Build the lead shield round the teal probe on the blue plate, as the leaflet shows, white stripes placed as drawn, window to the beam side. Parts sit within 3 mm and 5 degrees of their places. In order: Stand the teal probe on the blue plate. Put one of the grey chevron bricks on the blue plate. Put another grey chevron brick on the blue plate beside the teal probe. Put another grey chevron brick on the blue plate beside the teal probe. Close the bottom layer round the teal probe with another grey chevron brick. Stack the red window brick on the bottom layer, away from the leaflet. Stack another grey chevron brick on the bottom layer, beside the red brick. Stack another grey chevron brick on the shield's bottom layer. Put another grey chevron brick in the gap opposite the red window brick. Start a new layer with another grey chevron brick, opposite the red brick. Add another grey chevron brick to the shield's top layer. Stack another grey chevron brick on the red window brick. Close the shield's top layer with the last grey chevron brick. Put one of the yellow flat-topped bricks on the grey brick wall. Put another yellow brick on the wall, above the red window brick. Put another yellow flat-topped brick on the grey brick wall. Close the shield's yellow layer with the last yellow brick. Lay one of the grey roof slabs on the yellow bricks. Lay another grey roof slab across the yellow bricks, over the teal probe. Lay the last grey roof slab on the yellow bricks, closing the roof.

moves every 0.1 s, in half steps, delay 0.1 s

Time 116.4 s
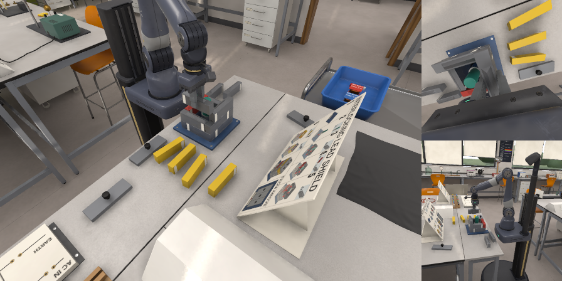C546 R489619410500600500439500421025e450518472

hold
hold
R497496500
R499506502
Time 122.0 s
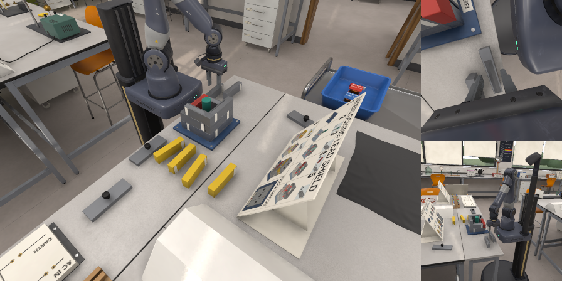C546 R503648480500600500418500557040e460519483

R500540500
R498528499
R498516499
R498506499
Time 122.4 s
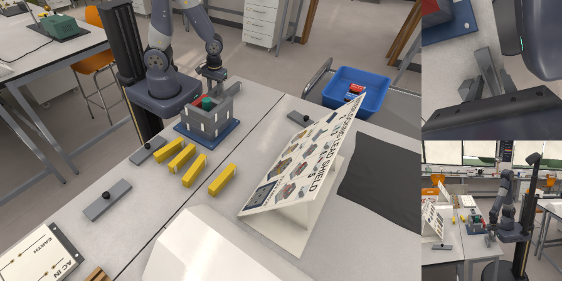C546 R504656481500600500418500557040e469521482

hold
hold
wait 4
R498498499500502500460
hold
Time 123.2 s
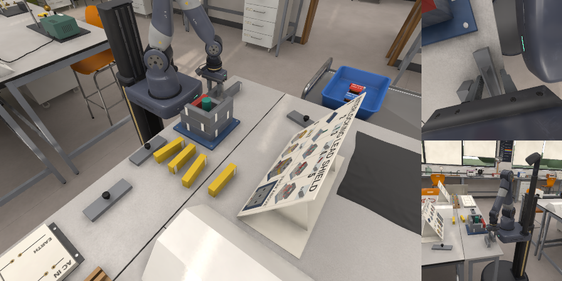C546 R503657481500600500418500557040e469521482

hold
R498500499
hold
hold
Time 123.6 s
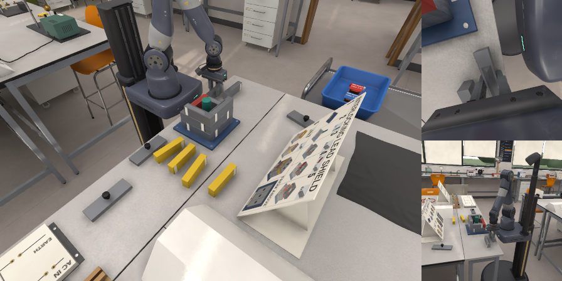C546 R504657480500600499418500557025e468521482

R498494499
R498482499
R498458499
R498428496
R496408489
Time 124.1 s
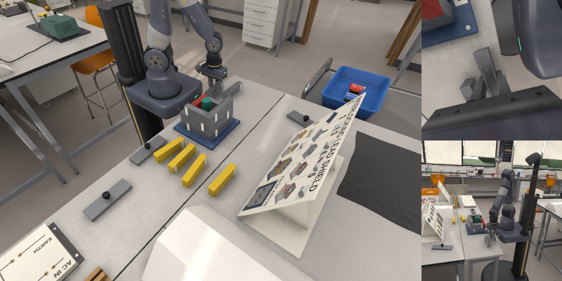C546 R503649480499600500418499558025e458519483

R491390478
R482402461
R473430442501502498500
R467452425
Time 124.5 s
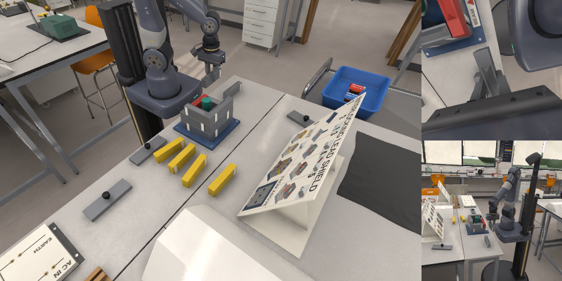C546 R499631472500600500418499558025e436518485

R461452413498502499500
R457450410498504499500
R457450410
R459454409499502502500
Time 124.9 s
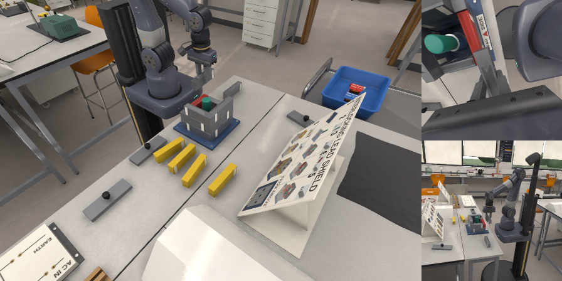C546 R490622453500600501420500559025e429519493

R458464406499502502500
R461476415
R469490434498502499500
R479498454
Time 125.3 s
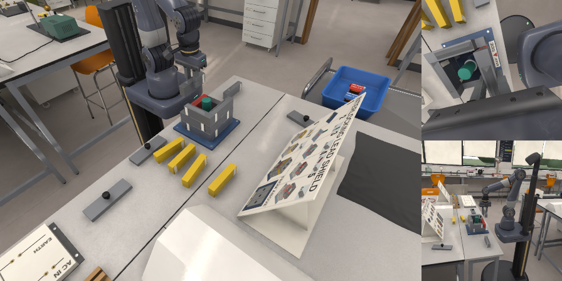C546 R481618436500600500420500561025e435518494

R489502474499502502500
R495500486
hold
hold
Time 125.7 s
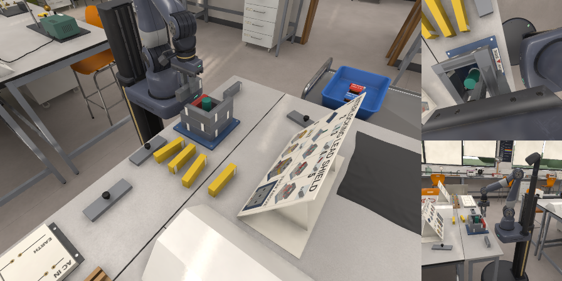C546 R479619432500600500421500561025e437518491

hold
R500498500
R500506500
R502518501
R504528501
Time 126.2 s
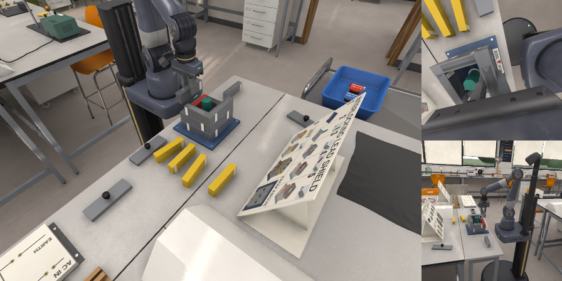C546 R480623432500600500421500561025e439518490

R504532501
R502532501
R502526501
R503518502
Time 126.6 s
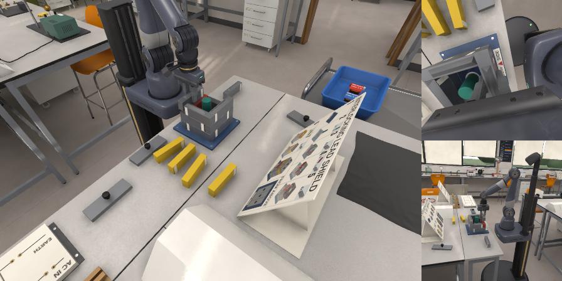C546 R481632432499600500421500561025e443518484

R503506500
R500498500
R500496500
hold
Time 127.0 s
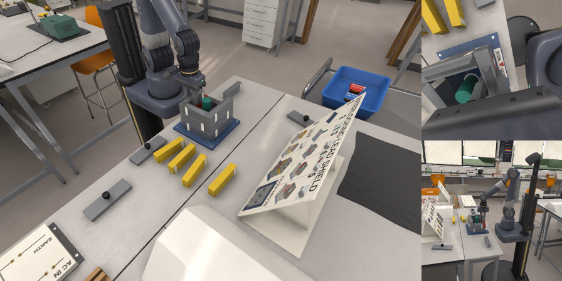C546 R481633432499600500421500561025e444518482

hold
R500492500500500500500
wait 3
R498500499500500500515
hold
hold
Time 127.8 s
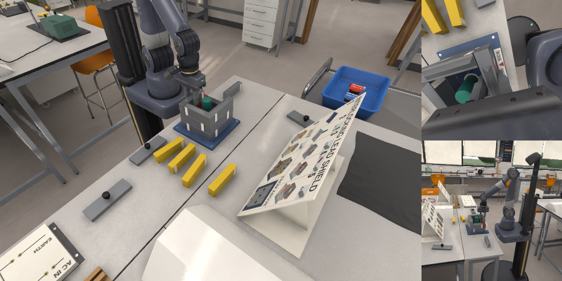C546 R481634432499600499421500561033e444517482

hold
R499496502
R499484502
R500464500
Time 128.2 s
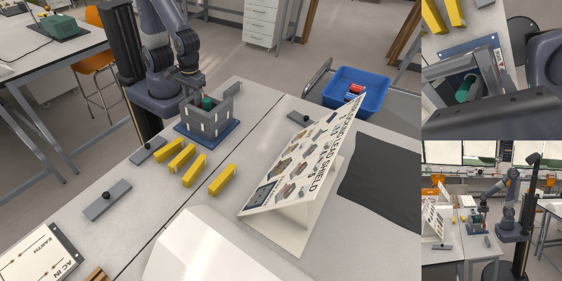C546 R481632432499600500421500561040e443517483

R502436501500496500500
R508424509500484500500
R519438522500460500500
R531462536502438501500
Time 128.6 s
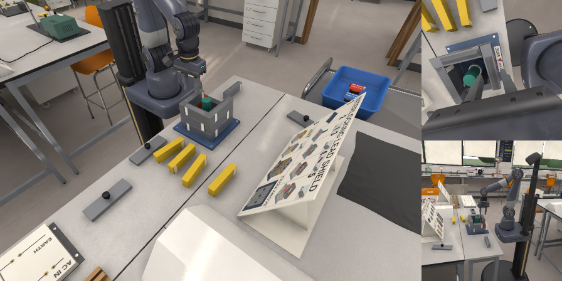C546 R483618435500600499412500548040e436518492

R539488545502422501500
R543508550503412500500
R541520551503410500500
R543524550503410500500
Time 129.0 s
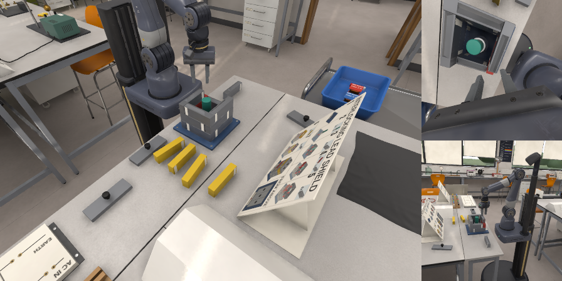C546 R492618446499600499401499486040e434518490

R544528551503410500500
R544532551503410500500
R543534553501408498500
R543534553501408498500
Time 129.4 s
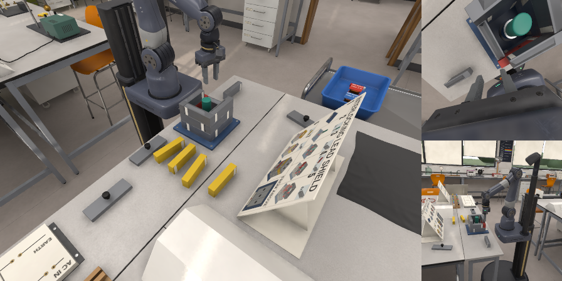C546 R501624455499600499426499432040e437518486

R544534551503410500500
R546536552503410500500
R544536551503410500500
R543532550501410498500
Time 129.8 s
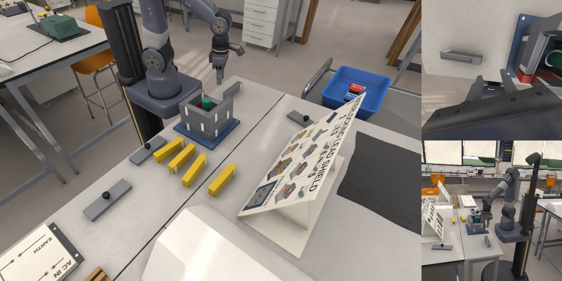C546 R512632468499600500495500400040e451518482

R543530550501410498500
R543530550503412500500
R538528546503422500500
R531524538501434498500
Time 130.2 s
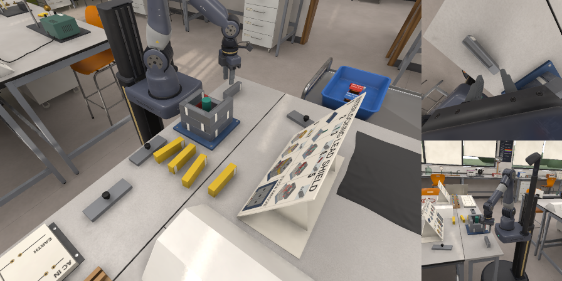C546 R522639479500600500556500417040e463520482

R524522528500448500500
R515516516501468498500
R507510508501484498500
R500506503
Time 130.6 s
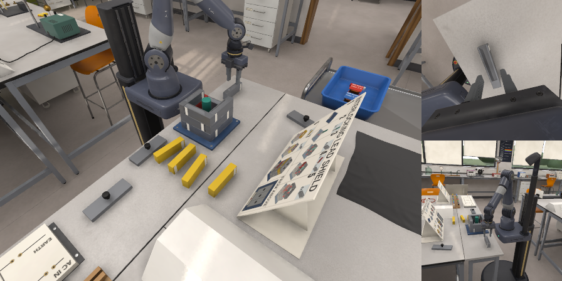C546 R526643484500600500577500436040e469521483

hold
hold
R497498498500500500500
hold
R498504499
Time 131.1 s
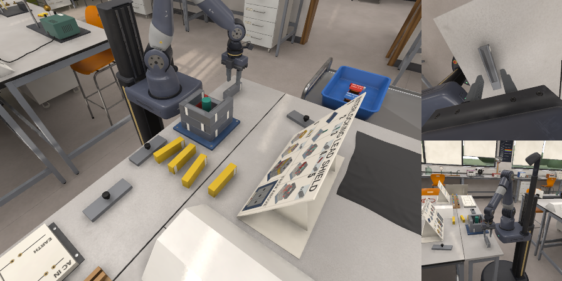C546 R526643484500600500577500437040e469521483

R499518502
R499534502
R499550502
R500554500
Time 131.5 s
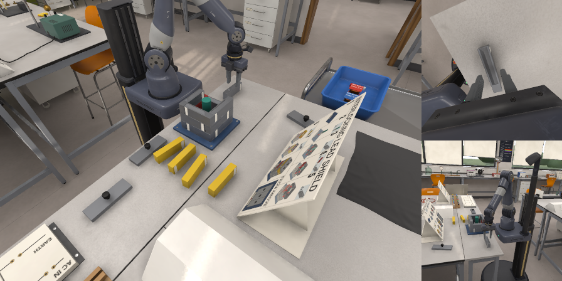C546 R526648484500600500577500436040e476523484

R500542500
R498524499
hold
hold
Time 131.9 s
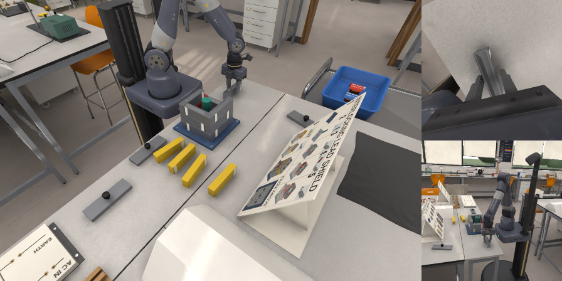C546 R526657484500600500577500436040e481526484

R498500499
hold
R498498499500500500460
R498498499
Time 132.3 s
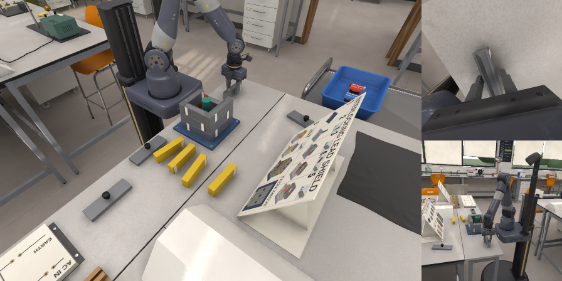C546 R526657484500600500577500436040e481526484

hold
hold
hold
hold
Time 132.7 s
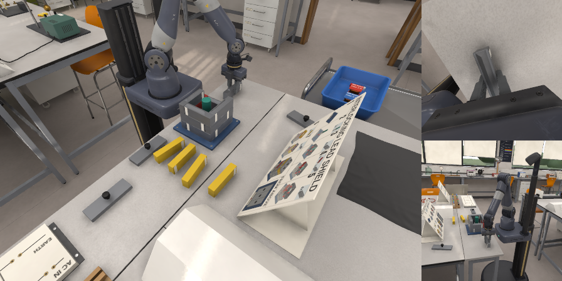C546 R526657484500600500577500436025e481526484

R498494499
R498484499
R496466495500504500500
R492440481501518498500
R481422466501534498500
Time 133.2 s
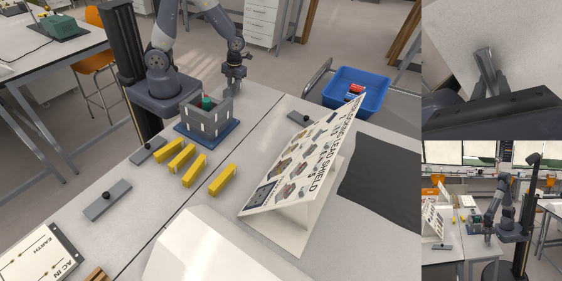C546 R525651482500600500573500432025e475523483

R471426448500550500500
R466434439500562500500
R465434436500566500500
R465430436498564499500
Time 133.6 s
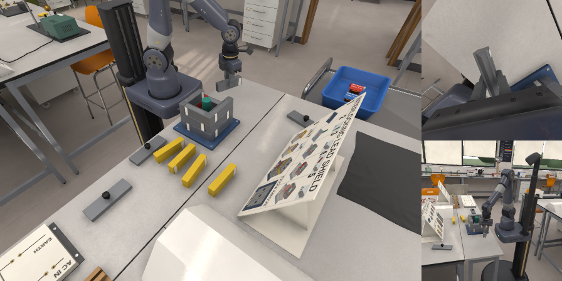C546 R518636470500600501537501407025e458519481

R467428437497562500500
R467426435499564502500
R467430435500566500500
R465442433498566499500
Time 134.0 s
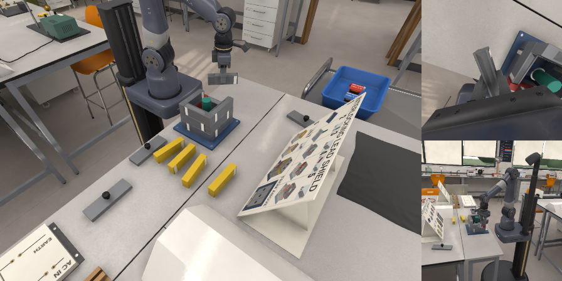C546 R511622456500600501489501401025e445518483

R467458435498564499500
R469474439500562500500
R475488451499550502500
R482498464497536500500
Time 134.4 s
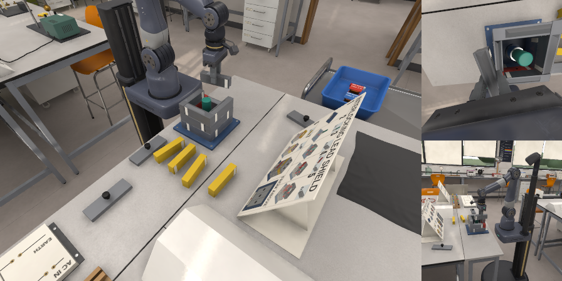C546 R504618444500600501450501413025e442518484

R491502478498520499500
R496500489500508500500
R498496496
hold
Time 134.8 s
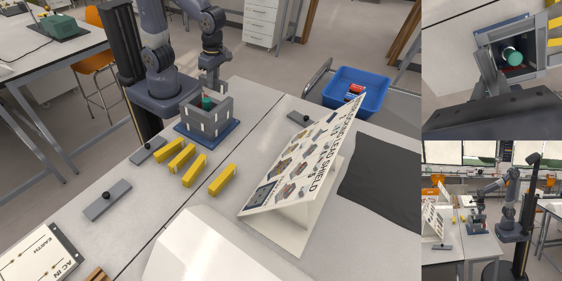C546 R502620440500600500439500421025e444518483

hold
R499498502
R499506502
R499518502500502500500
R499526502
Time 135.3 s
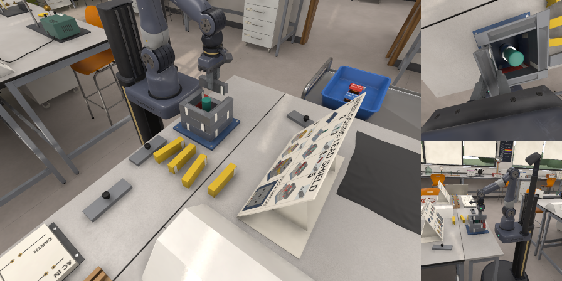C546 R502622440500600500439500421025e445518482

R499532502
R498530499
R498526496
R499518494
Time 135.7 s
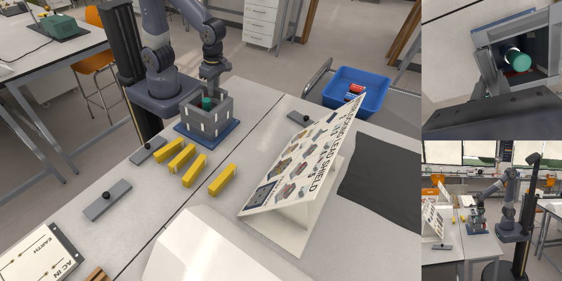C546 R502630441500600500438500421025e449518479

R497508498
R497498500
R497494500
R498494499
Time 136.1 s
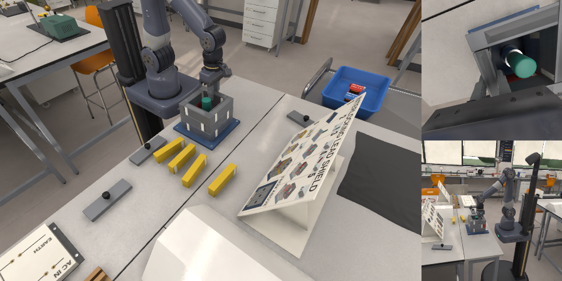C546 R502634440500600500438500421025e452518477

hold
hold
R498492499500500500500
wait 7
R498500499500500500515
hold
hold
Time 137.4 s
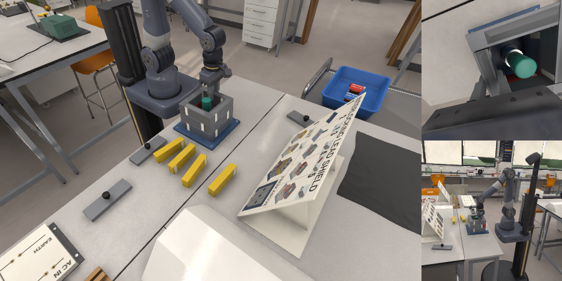C546 R502634440500600500438500421035e452518477

hold
R499496502
R499484502
R498468499
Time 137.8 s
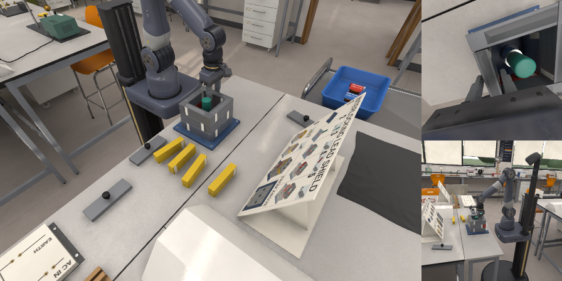C546 R502633440500600500438500421040e452518477

R498440496500502500500
R497424488500506500500
R489434464500518500500
R485456436500534500500
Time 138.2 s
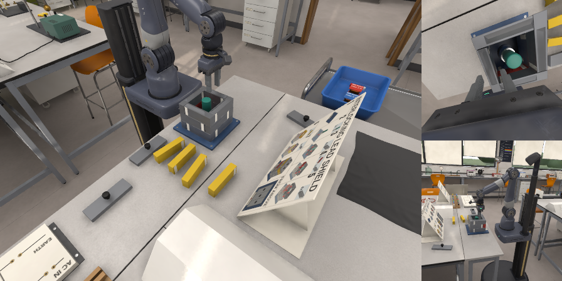C546 R501618436500600500433500425040e444518482

R480488410499548502500
R476512392499558502500
R475520384500562500500
R476522386500560500500
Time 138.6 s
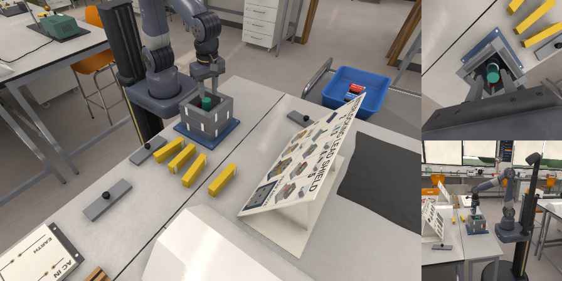C546 R497618417500600500412500453040e449518476

R472524384499562502500
R473522387497562500500
R475522384497564500500
R476524386497560500500
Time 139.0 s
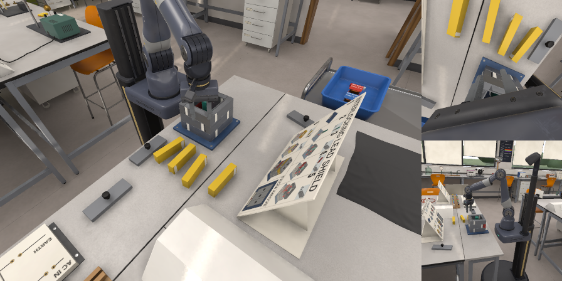C546 R490623389500600501400500505040e457523455

R474530388499560502500
R476538399499554502500
R484558425497540500500
R491572453498526499500
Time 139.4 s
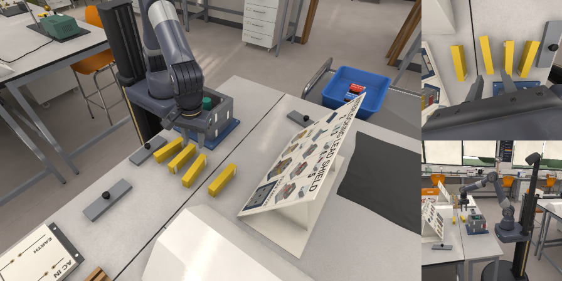C546 R486630369500600501408499540040e459530440

R495566476498514499500
R499546492
R500528500497502500500
R499516502
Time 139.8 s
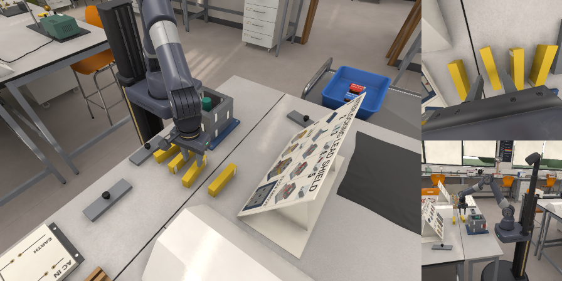C546 R485644364500600500413500549040e462537430

hold
hold
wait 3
R500498503
hold
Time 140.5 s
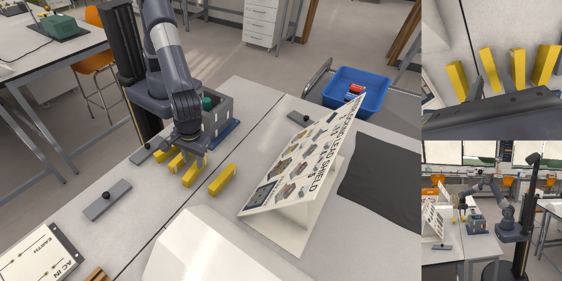C546 R485644364500600500413500549040e462537430

R500498503
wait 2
R499512502
R500526503
R500542503
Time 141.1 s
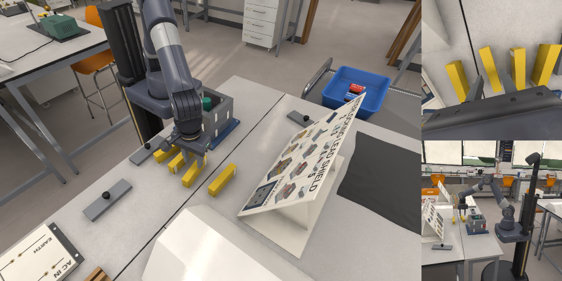C546 R485645364500600500413500549040e462538430

R500552503
R499542502
R499526502
R499510502
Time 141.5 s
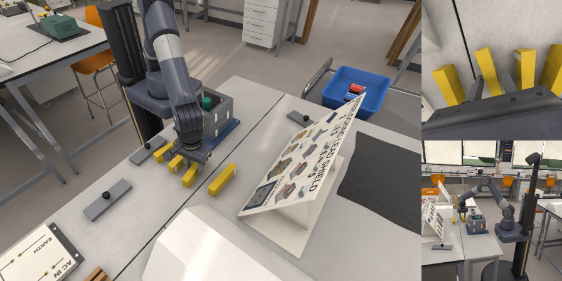C546 R485656364500600500413500549040e464542425

hold
hold
R500498500500500500460
hold
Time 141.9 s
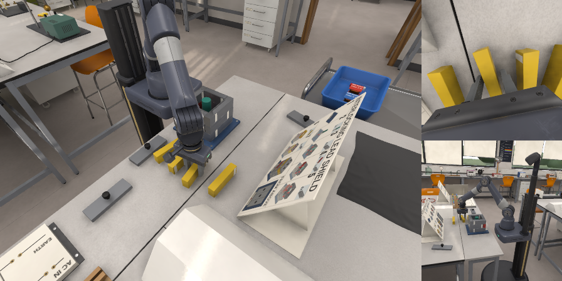C546 R485657365500600500413500549040e464542425

R499500502
hold
hold
hold
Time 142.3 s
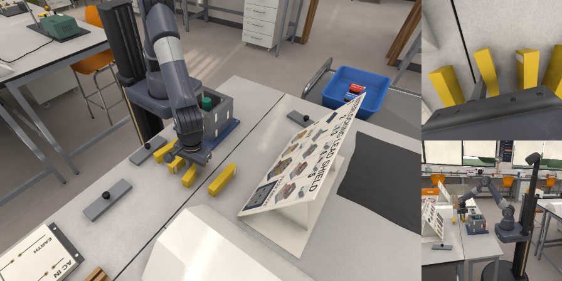C546 R485657364500600500413500549025e464542425

R499498502
R499488502
R499474502
R502442501
R502414501498498499500
R501388506498496499500
